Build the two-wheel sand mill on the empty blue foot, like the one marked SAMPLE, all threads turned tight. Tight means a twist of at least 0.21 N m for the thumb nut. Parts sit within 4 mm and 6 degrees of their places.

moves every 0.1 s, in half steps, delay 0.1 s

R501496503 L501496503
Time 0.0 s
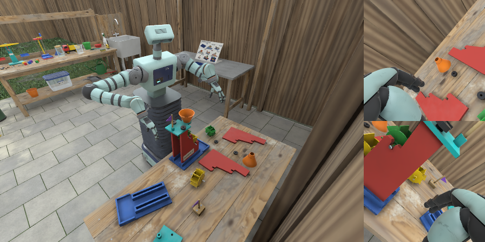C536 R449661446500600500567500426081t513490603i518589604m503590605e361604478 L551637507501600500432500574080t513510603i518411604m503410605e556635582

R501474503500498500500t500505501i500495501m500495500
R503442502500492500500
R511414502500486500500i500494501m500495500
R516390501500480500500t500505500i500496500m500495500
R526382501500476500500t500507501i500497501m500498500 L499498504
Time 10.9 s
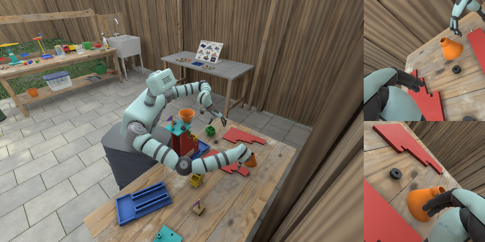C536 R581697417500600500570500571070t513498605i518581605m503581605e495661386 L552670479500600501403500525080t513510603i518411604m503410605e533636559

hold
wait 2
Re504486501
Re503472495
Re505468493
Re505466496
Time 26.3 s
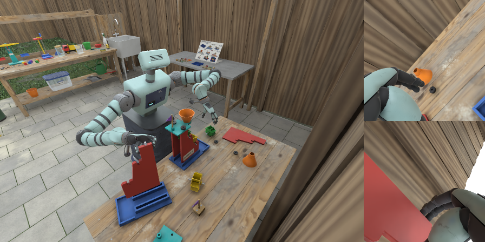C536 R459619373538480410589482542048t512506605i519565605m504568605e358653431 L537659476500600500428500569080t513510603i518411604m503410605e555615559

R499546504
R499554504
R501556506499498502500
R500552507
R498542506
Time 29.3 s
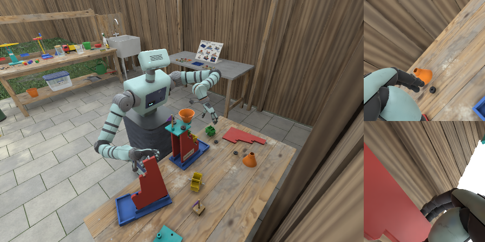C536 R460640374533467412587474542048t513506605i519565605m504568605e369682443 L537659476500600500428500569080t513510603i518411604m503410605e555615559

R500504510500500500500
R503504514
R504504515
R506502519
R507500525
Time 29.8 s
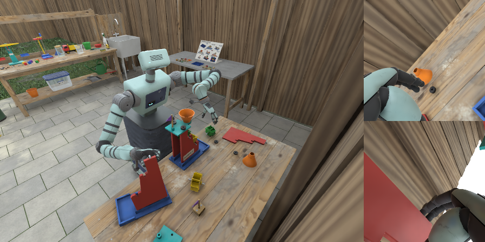C536 R461642377533467411587474542049t511506605i519565605m504569605e369684445 L537659476500600501428500569080t513510603i518411604m503410605e555615559

R509496526
R511494522
R513494514502500501500
R511494502506500502500
R508494488509498504500
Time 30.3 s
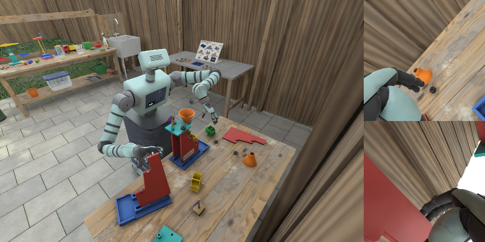C536 R464642380533469411587474541049t512506605i519565605m504569605e371685446 L537659476500600500428500569080t513510603i518411604m503410605e555615559

R503494478511498505500
R498494472513500506500
R490494469513500506500
R486494471510500507500
R483492476507500505500
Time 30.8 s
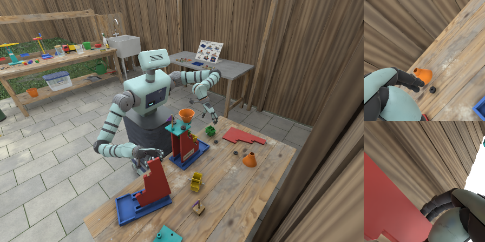C536 R463642372535481408588474539048t513506605i519565605m504568605e367676439 L537659476500600500428500569080t513510603i518411604m503410605e555615559

R481492485505500503500
R484494491
R491494496
R494494498
hold
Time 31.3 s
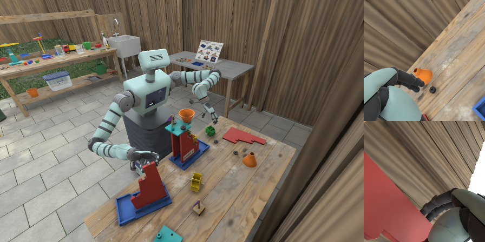C536 R460642369536484408588474539048t514506605i519565605m504568605e363672437 L537659476500600500428500569080t513510603i518411604m503410605e555615559

hold
R499496504
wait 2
R501494503498500503500
R504496505497500505500
R509500508497500508500m501496500
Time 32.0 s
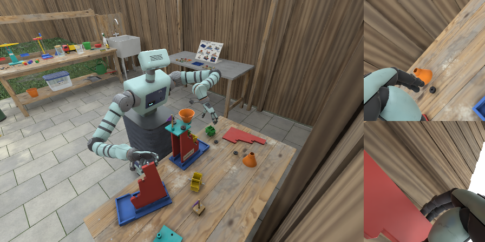C536 R460642369536484408589475539048t514506605i519565605m504568605e363671437 L537659476500600500428500569080t513510603i518411604m503410605e555615559

R512502511496500509500
R520506514495500511500
R523512516494500513500
R518512512494500508500
R512510508497500505500t498529495m500497500
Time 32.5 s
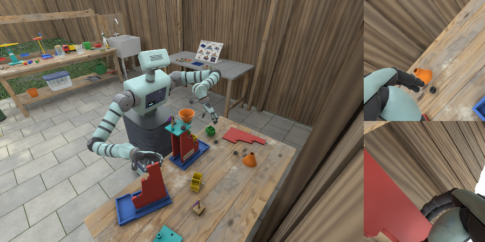C536 R465645371537483409591485539048t515506605i519565605m504568605e365671436 L537659476500600501428500569080t513510603i518411604m503410605e555615559

R505508506
R501506506
R501504503
R502506504500500500500t498522497i498482496m500497500
Rt499508500i499494499m500499500
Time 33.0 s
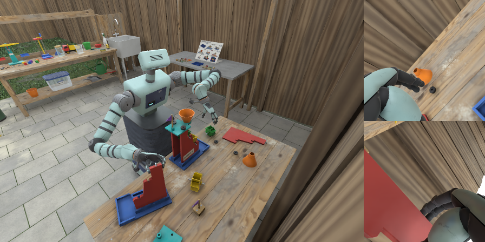C536 R466648372537483409591486540048t514506605i519565605m504568605e366673437 L537659476500600500428500569080t513510603i518411604m503410605e555615559

R499498504500500500500t501499500i500501500m500501500
R498496503t501499500i501501500m500501500
Rt501498500i501501500m500502500
Rt500498500i500502500m500502500
Rt500494500i500507500m500508500
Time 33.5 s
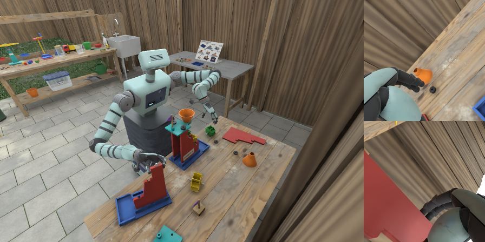C536 R466649372537483409591486540055t514502605i519569606m504571606e366673437 L537659476500600500428500569080t513510603i518411604m503410605e555615559

Rt499492500i500515500m500510500
Rt499495500i499512500m499508500
Rt499499499i499506499
hold
hold
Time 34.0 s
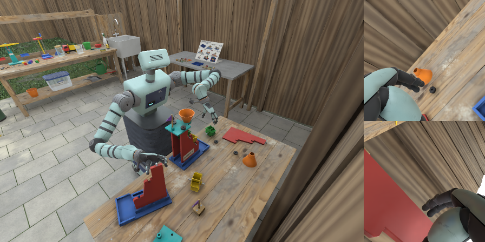C536 R466649372537483409591486540071t513497605i518581605m504580606e366673437 L537659476500600500428500569080t513510603i518411604m503410605e555615559

hold
hold
hold
R498496506
R496498512
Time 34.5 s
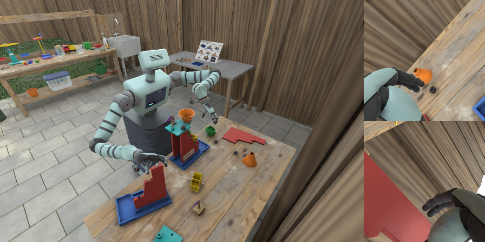C536 R466649372537483409591486540071t513497604i518581605m503580606e365673437 L537659476500600500428500569080t513510603i518411604m503410605e555615559

R492500522
R488500528
R485502536
R483504542
R484504540
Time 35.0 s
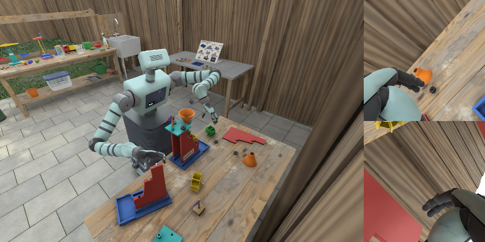C536 R462650381537483409591486540071t513497604i518581605m503580606e361676442 L537659476500600500428500569080t513510603i518411604m503410605e555615559

R486502534
R494500520
R497498508
hold
hold
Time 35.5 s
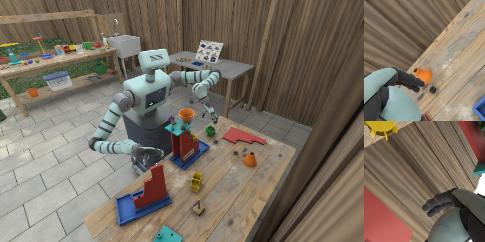C536 R461651385537483409591486540071t513497604i518581605m503580606e359678445 L537659476500600500428500569080t513510603i518411604m503410605e555615559

R501492503 L502494504
R503478517507498505500 L513480514
R508458527512494511500 L526466523
R528432509519490518500 L536452532
R549410482526490525500 L541446536
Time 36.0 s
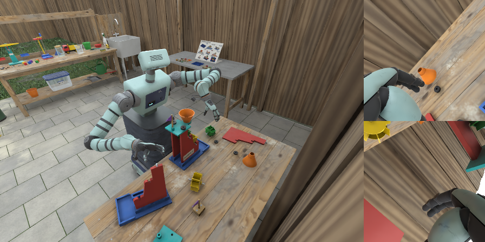C536 R464643387542494409590489542071t513497604i518581605m503580606e356662436 L542652480500600500428500569080t513510603i518411604m503410605e556612566

R551408475526490525500e529298423 L536456529
R546418476526492523500e534322458 L527468521
R540418477524494521500e547358474 L517476514
R537412482522494520500e559420475 L506486509
R545414492525492520500e583476465 L499496504
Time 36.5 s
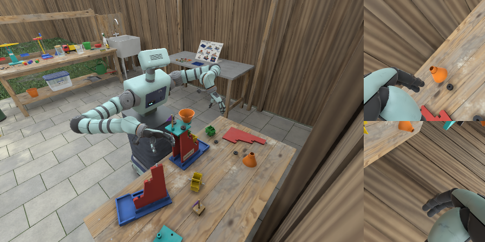C536 R478619380545527415588498547071t513497604i518581605m503580606e367621423 L549645485500600500428500569080t513510603i518411604m503410605e555609573

R555408509530488523500
R555398526531486526500
R529394554531486526500
R494400576529488525500 L498496506
R470424572521492519500
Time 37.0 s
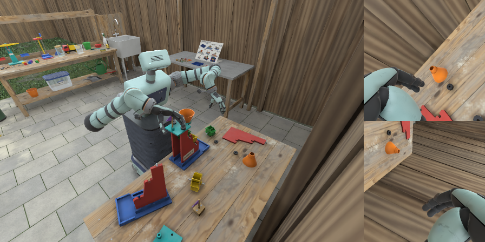C536 R486597389544558432583504556071t513497604i518581605m503580606e391611417 L549645485500600501428500569080t513510603i518411604m503410605e555610572

R464452555512494511500
R477476530
hold
R499498502
hold
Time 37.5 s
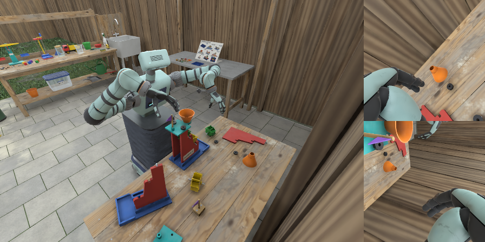C536 R482591397543564436581504559071t513497604i518581605m503580606e391607419 L549645485500600501428500569080t513510603i518411604m503410605e556610572

hold
hold
L498496503
L498494503
L498494503
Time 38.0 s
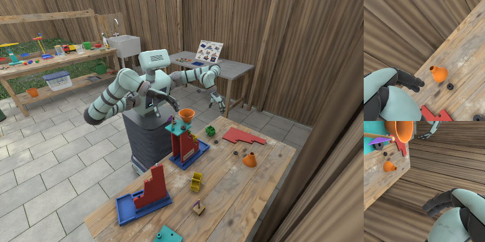C536 R482591397543564436581504559071t513497604i518581605m503580606e390607419 L549644485500600500428500569080t513510603i518411604m503410605e555609573

hold
hold
hold
B501504500
B503510500
B505517500
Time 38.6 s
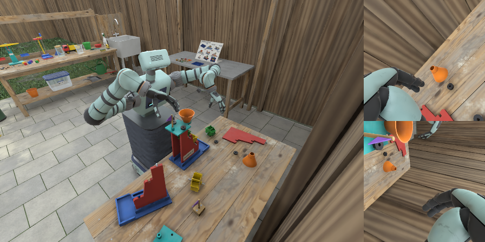C536 R482591397543564436581504559071t513497604i518581605m503580606e392607420 L549644486501600501428500569080t513510603i518411604m503410605e557609574

B507524500
B509531500
B511538500
B513543500
R501496506 B514548500
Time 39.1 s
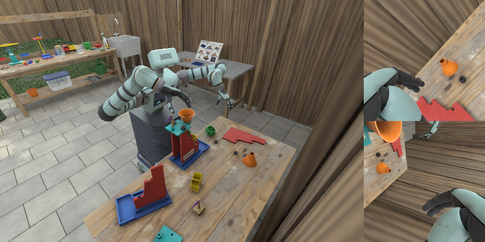C536 R502591409543564436581504559071t513497604i518581605m503580606e409607429 L569644497500600500428500569080t513510603i518411604m503410605e574609583

B515553500
B517558500
B518561500
B518564500
B519566500
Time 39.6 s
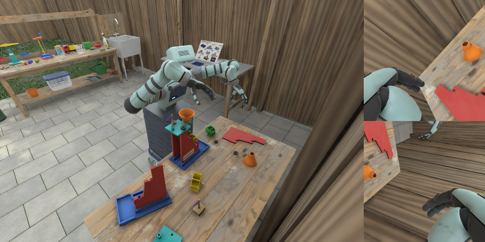C536 R529591424543564436581504559071t513497604i518581605m503580606e438607446 L596644513500600501428500569080t513510603i518411604m503410605e603609600

B520567500
B520568500
B519568500
B519567500
B519565501
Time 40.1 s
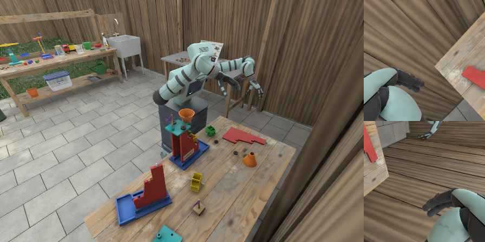C536 R563591444543564436581504559071t513497604i518581605m503580606e471607465 L630644532500600500428500569080t513510603i518411604m503410605e637609619

B518562500
B517559500
B516556500
B515551500
B514546500
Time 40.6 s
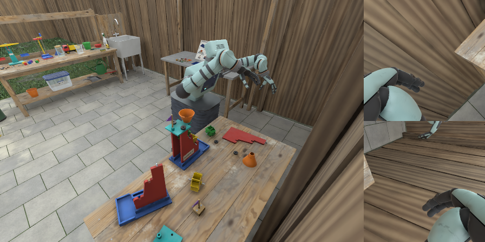C536 R594591462543564436581504559071t513497604i518581605m503580606e500607482 L661644551500600500428500569080t513510603i518411604m503410605e665609636

B512541500
L496496499 B510535500
B508528500
B506521500
B504514500
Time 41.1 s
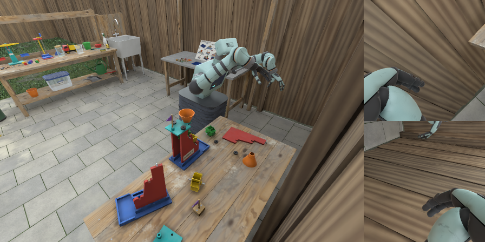C536 R608591470543564436581505559071t513497604i518581605m503580606e516607491 L675644559500600500428500569080t513510603i518411604m503410605e682609646

B502507500
hold
hold
hold
hold
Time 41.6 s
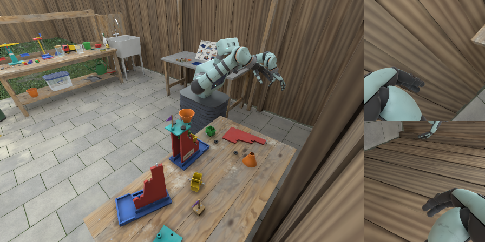C536 R609591471543564436581504559071t513497604i518581605m503580606e518607492 L676644559500600500428500569080t513510603i518411604m503410605e683609647

hold
R490502529
R485508546501502498500
R523516506507516490500
R570526456515530481500
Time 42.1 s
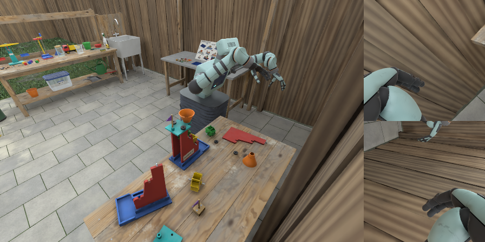C536 R610593475542563435584500554071t513497604i518581605m503580606e516607492 L676644560500600500428500569080t513510603i518411604m503410605e683609647

R595536429517534475500
R600540426515536471500
R593538428513536467500
R587538431508536464500
R582534438502532462500
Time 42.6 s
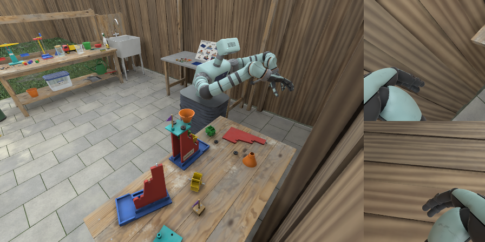C536 R638606452537562430592467520071t513497604i518581605m503580606e535617489 L676644559500600500428500569080t513510603i518411604m503410605e683609647

R577532444497526459500
R571528454492518458500
R564522467488508460500
R557518484483496464500
R552518502483486469500
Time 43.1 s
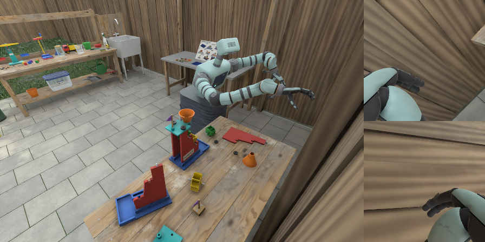C536 R655612443548543424579440515071t513497604i518581605m503580606e549632491 L676644559500600500428500569080t513510603i518411604m503410605e683609647

R547522520483476476500
R542528534481466485500
R536542549485456494500
R528556558489452505500
R511570558493452517500e502418501
